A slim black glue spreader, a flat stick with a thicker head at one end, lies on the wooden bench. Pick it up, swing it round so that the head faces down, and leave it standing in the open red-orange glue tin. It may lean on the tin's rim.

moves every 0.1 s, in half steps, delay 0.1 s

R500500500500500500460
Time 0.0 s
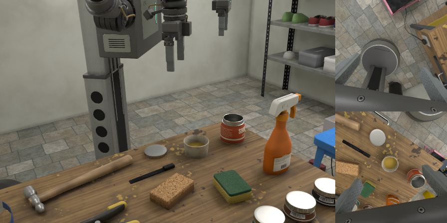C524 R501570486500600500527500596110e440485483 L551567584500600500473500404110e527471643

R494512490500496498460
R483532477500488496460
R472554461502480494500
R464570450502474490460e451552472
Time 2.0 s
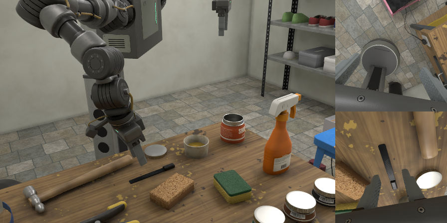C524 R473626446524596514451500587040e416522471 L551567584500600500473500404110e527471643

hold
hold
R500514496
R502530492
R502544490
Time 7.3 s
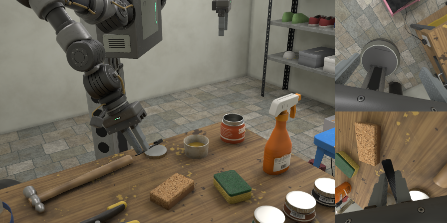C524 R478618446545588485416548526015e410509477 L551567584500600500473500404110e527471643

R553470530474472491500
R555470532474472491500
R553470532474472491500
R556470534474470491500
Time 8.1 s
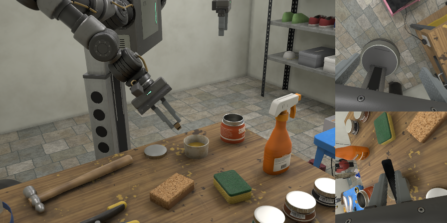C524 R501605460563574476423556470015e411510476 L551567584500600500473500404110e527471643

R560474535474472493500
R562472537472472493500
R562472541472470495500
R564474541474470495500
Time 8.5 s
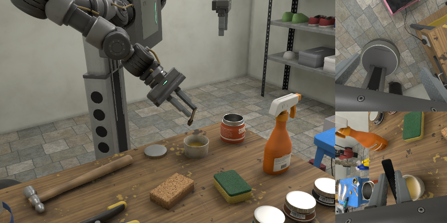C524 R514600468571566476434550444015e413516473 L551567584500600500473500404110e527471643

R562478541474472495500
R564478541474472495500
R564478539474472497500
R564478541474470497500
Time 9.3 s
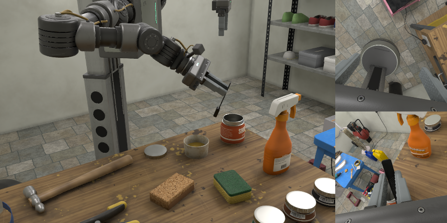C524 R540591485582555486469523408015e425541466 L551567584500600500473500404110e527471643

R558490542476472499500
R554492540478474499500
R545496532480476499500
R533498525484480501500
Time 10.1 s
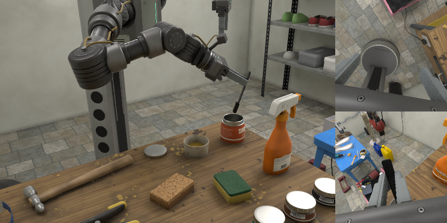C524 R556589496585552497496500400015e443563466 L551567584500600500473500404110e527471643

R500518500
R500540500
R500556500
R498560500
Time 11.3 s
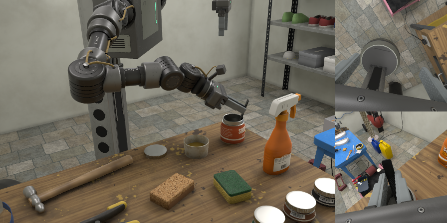C524 R556613496585552497496500400015e438574470 L551567584500600500473500404110e527471643

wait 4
R502498502
hold
hold
hold
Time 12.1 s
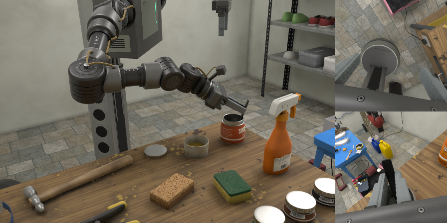C524 R556613496585552497496500400015e439574470 L551567584500600500473500404110e527471643

R498498500500500500531
hold
R500500500
hold
hold
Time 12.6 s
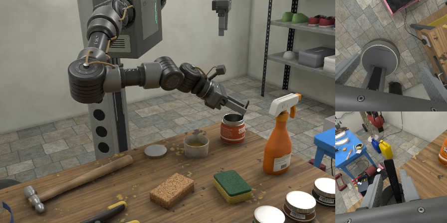C524 R556613496585552497496500400039e439574470 L551567584500600500473500404110e527471643

hold
R492490500
R476474503
R458452502
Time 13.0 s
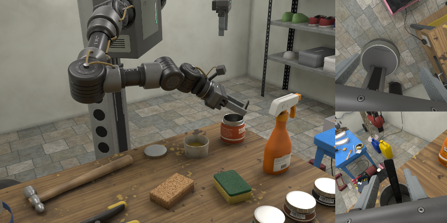C524 R555612496585552497496500400046e438574469 L551567584500600500473500404110e527471643

R440430503
R434424503
R438432505
R456452504
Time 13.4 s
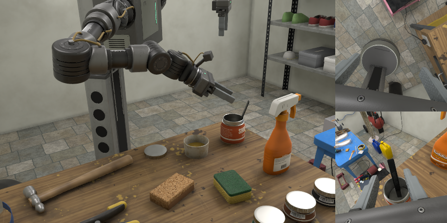C524 R544600496585552496496500400046e430555466 L551567584500600500473500404110e527471643

R480476503
hold
hold
hold
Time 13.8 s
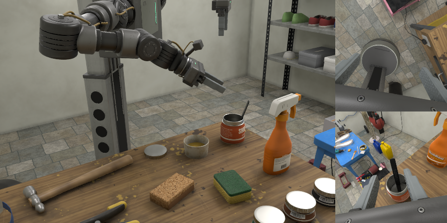C524 R539593497585552497496500400046e426542466 L551567584500600500473500404110e527471643

hold
hold
hold
R500500498
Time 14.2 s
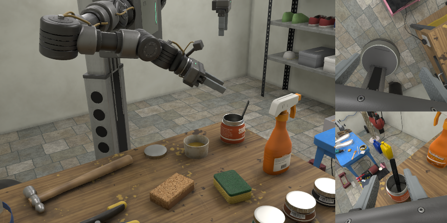C524 R539593496585552497496500400046e426542466 L551567584500600500473500404110e527471643

hold
R498500500
hold
hold
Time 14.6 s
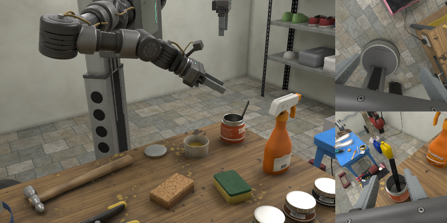C524 R538593496585552497496500400046e426542466 L551567584500600500473500404110e527471643

hold
hold
hold
hold
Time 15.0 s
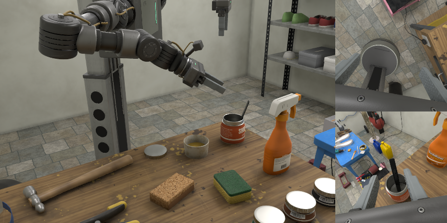C524 R538593496585552497496500400046e425542466 L551567584500600500473500404110e527471643

hold
hold
hold
hold
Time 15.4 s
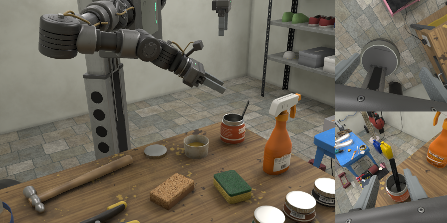C524 R538593496585552497496500400046e425542466 L551567584500600500473500404110e527471643

done
